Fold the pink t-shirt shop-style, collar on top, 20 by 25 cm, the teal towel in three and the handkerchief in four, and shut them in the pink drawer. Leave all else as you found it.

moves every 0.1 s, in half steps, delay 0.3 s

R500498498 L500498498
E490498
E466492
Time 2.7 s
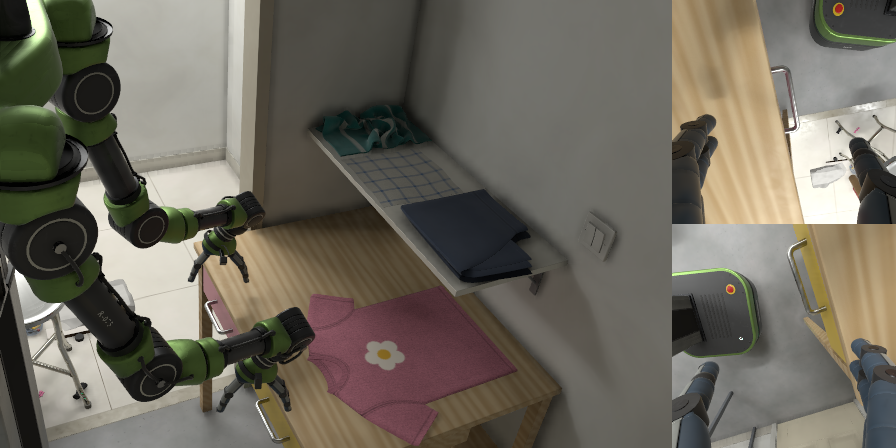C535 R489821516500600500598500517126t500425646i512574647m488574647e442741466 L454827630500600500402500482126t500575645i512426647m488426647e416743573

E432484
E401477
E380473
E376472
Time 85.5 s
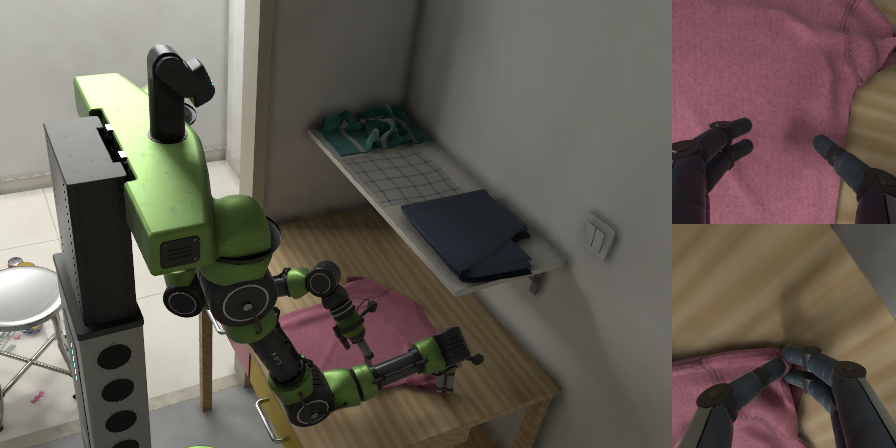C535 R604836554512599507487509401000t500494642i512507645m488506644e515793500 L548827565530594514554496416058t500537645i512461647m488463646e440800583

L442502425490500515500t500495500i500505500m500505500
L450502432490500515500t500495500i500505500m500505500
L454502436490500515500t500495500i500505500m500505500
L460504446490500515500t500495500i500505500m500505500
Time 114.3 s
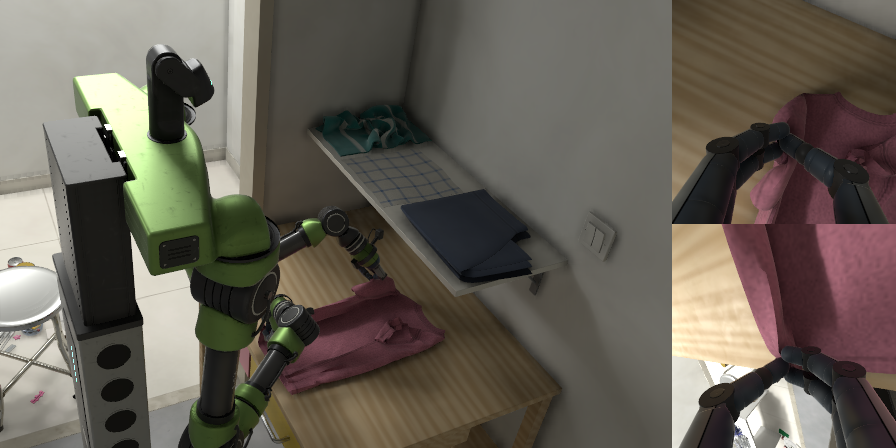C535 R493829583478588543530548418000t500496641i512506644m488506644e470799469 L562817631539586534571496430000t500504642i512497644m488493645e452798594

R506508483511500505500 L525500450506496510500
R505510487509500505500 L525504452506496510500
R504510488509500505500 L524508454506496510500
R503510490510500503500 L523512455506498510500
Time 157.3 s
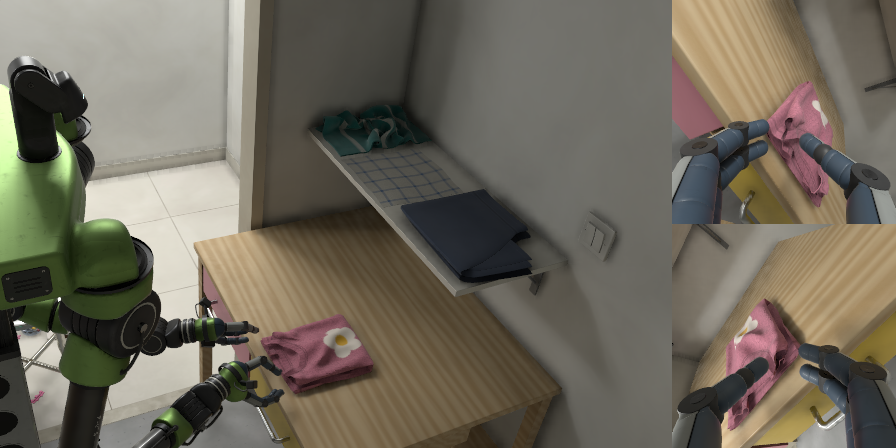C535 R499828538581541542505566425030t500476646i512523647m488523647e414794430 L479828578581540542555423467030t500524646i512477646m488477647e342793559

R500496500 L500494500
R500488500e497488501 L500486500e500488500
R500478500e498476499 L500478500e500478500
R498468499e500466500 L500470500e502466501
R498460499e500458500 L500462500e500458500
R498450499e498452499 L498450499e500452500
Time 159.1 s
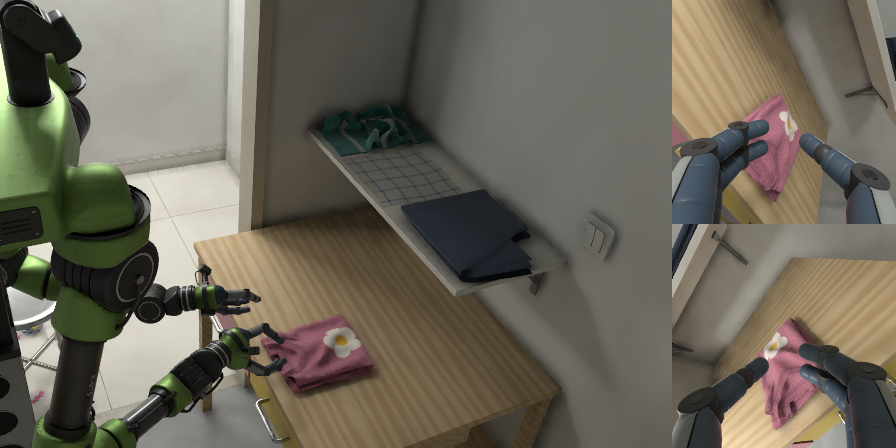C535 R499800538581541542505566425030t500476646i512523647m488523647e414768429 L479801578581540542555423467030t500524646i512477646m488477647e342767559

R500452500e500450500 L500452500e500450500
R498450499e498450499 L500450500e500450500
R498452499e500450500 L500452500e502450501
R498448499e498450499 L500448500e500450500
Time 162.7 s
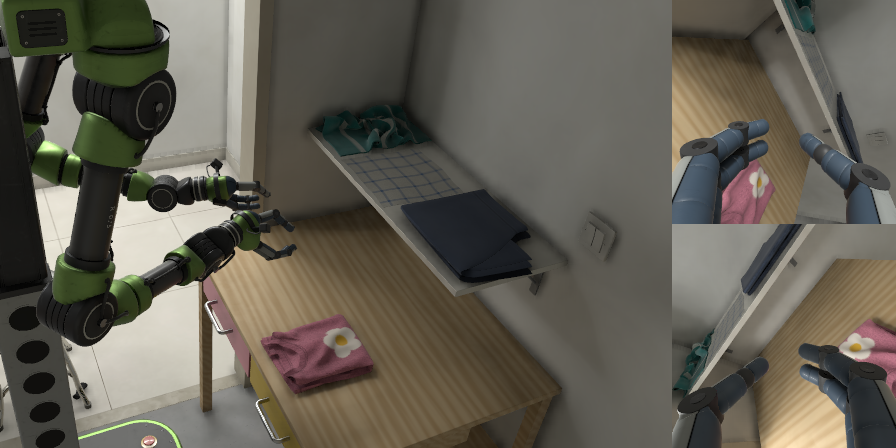C535 R500754587582541541505566425030t500476646i512523647m488523647e414720475 L479755626582540541555423467030t500524646i512477646m488477647e342719604

B517534499
B513524499
B508514500
hold
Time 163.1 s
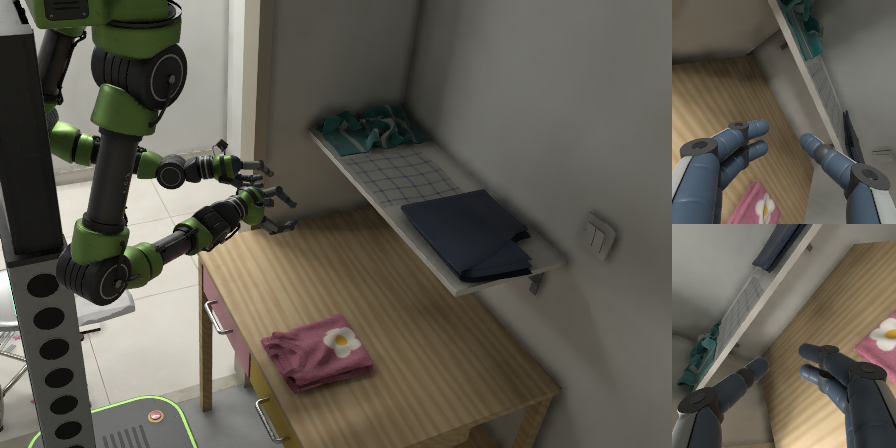C535 R500755610582541541505566425030t500476646i512523647m488523647e414720499 L480755650582541541555423467030t500524646i512477646m488477647e342719628

hold
hold
hold
hold
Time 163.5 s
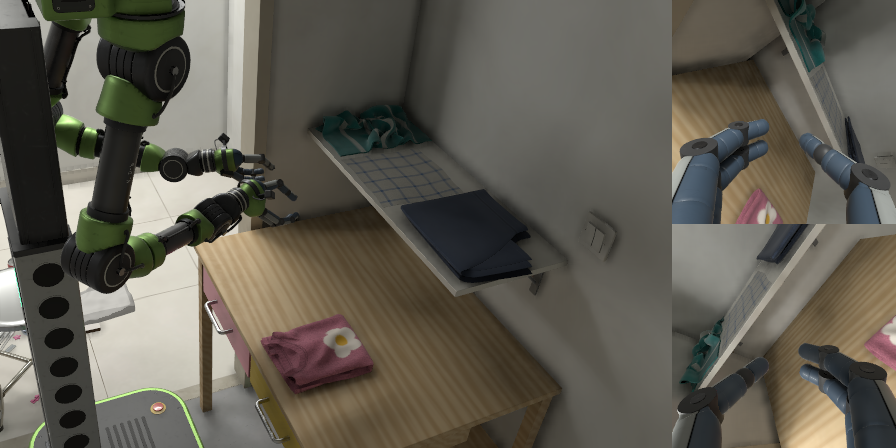C535 R500754616582541541505566425030t500476646i512523647m488523647e414720507 L480755655582540541555423467030t500524646i512477646m488477647e342719637

hold
E502496
E514478
E530455
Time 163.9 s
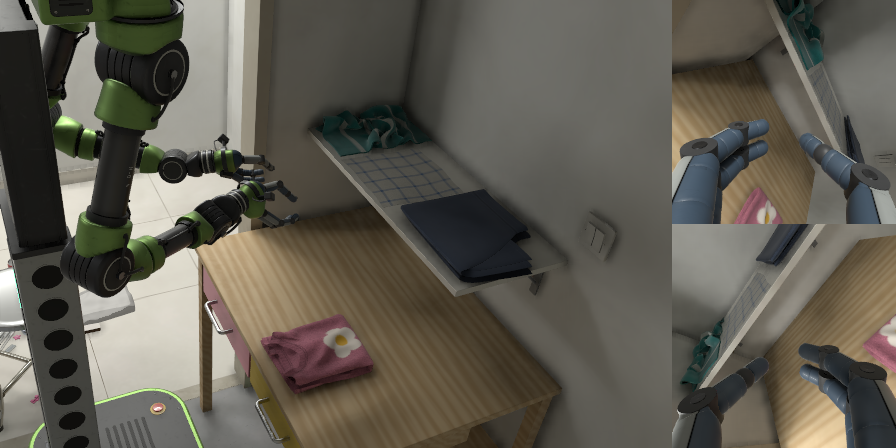C535 R500754615582541541505566425030t500476646i512523647m488523647e414720507 L480754654582540541555423467030t500524646i512477646m488477647e342719636

E540440
E535447
hold
hold
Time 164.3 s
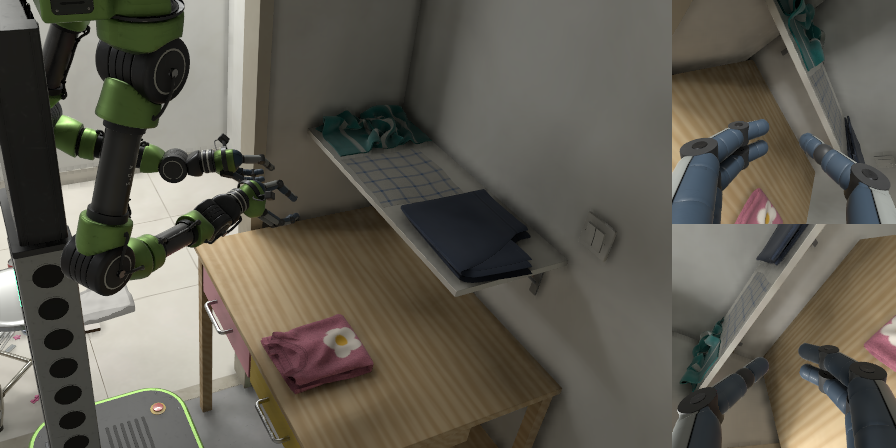C535 R500754615582541541505566425030t500476646i512523647m488523647e414720507 L480754655582540541555423467030t500524646i512477646m488477647e342719636

hold
hold
hold
hold
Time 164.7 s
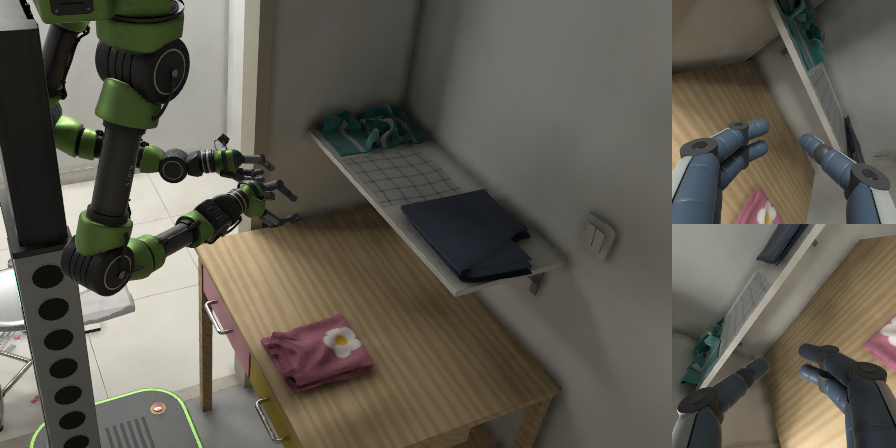C535 R500754615582541541505566425030t500476646i512523647m488523647e414720507 L480754655582540541555423467030t500524646i512477646m488477647e342719636

hold
B504500500
B515500501
B529500502
B537500503
B535500503
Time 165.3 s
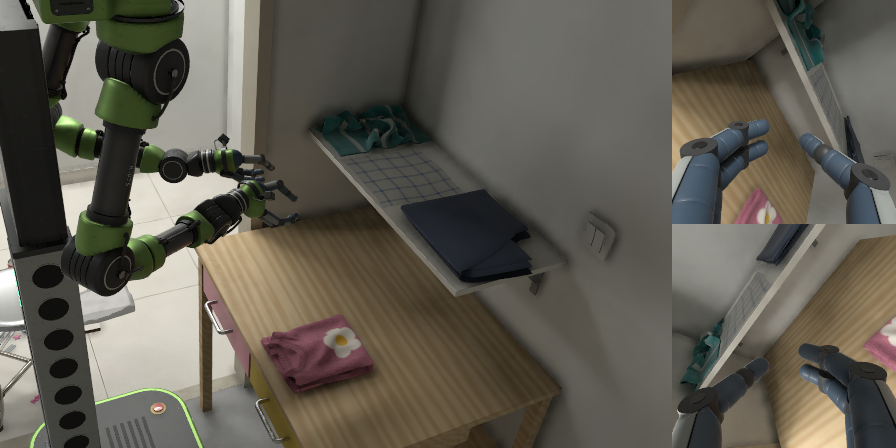C535 R500754615582541541505566425030t500476646i512523647m488523647e414720507 L480754655582540541555423467030t500524646i512477646m488477647e343719637

B525500502
hold
hold
hold
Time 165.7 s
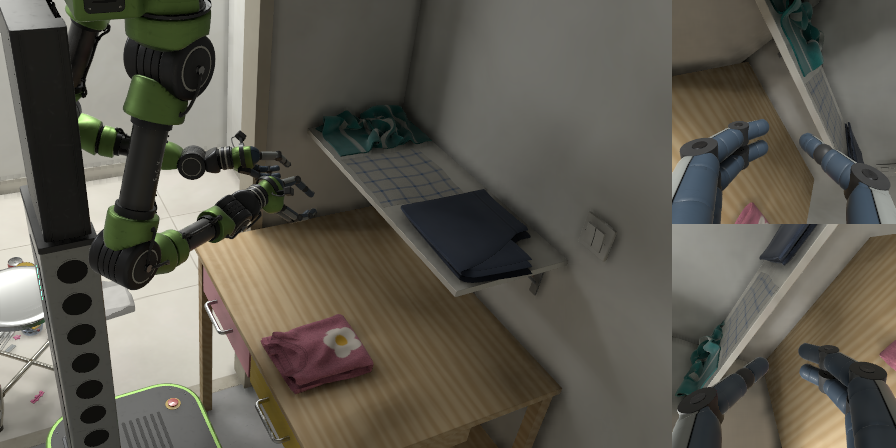C535 R513755623581541542505566425030t500476646i512523647m488523647e427720514 L493755662581541542555423467030t500524646i512477646m488477647e355719642

hold
hold
hold
hold
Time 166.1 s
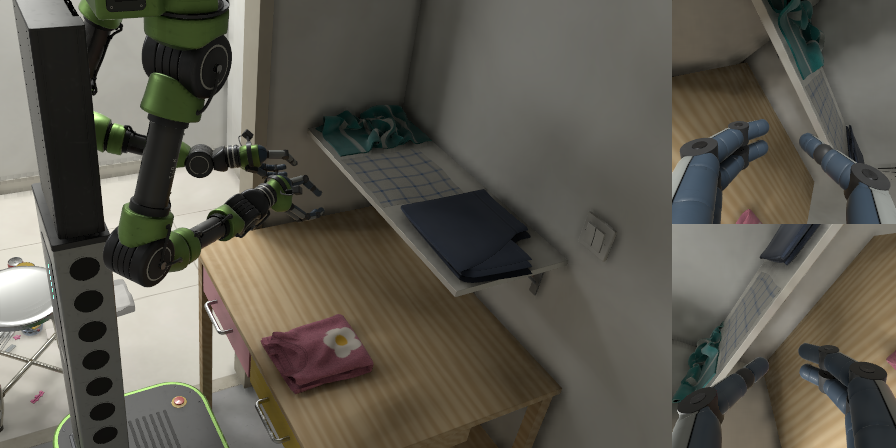C535 R514754623581541542506566425030t500476646i512523647m488523647e429720514 L493754663581540542555423467030t500524646i512477646m488477647e356718644

hold
hold
hold
hold
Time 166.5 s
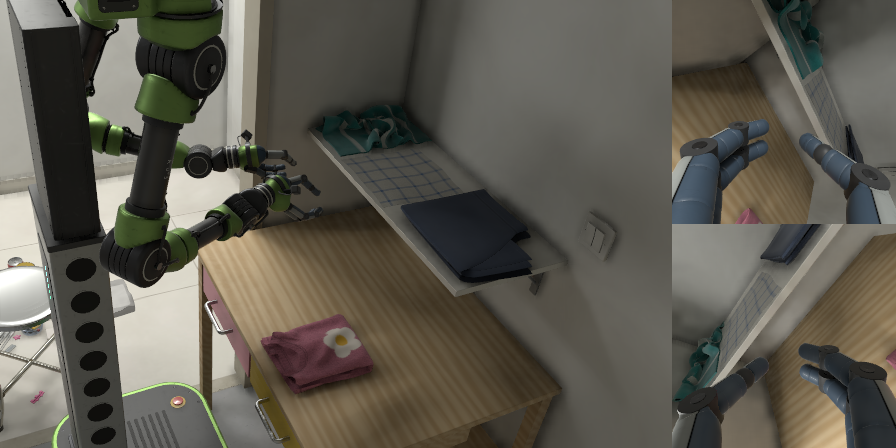C535 R515754624581541542506566425030t500476646i512523647m488523647e429720515 L494755663581540542555423467030t500524646i512477646m488477647e357719644

hold
R503498520499496504500 L511498508496498505500
R504496538496490509500 L521494516494498511500
R504492551495488514500 L525490524492496514500
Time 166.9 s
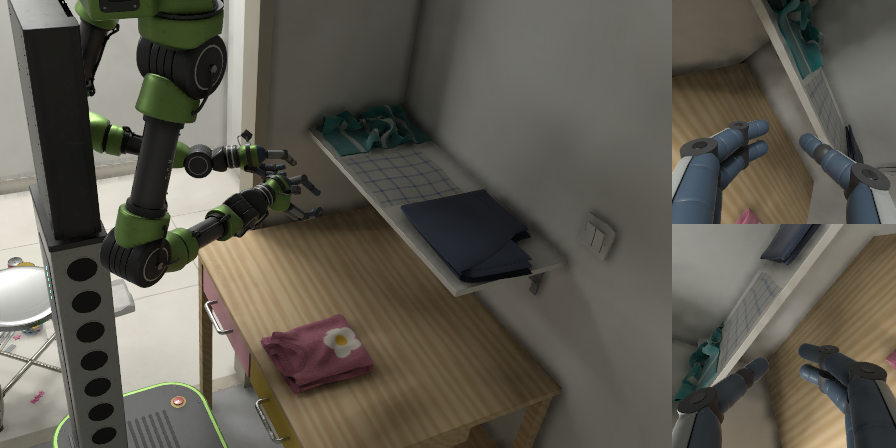C535 R514754623581541542506566425030t500476646i512523647m488523647e429720515 L494754663581540542555423467030t500524646i512477646m488477647e357719644

R504488554493488515500 L525488527491496516500
R503488555492488517500 L523484530489496517500
R503486552489488517500 L520482530490496520500
R505484549487490520500 L517480533489496522500
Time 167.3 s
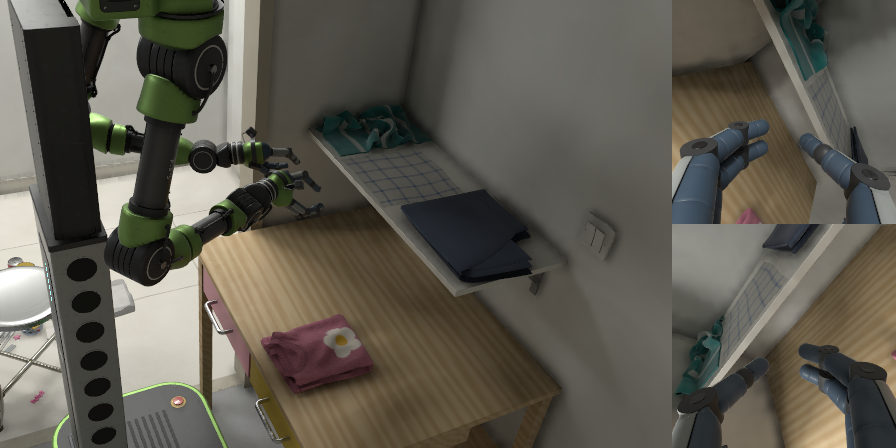C535 R515754629577545545506565424030t500476646i512523647m488523647e431721518 L497754665579546542559425470030t500524646i512477646m488477647e359720642

R508484542486494522500 L513478535487494520500
R513482533486500522500 L508476539487494520500
R513482525484502521500 L502476540487494520500
R515480517484506521500 L496474535487494520500
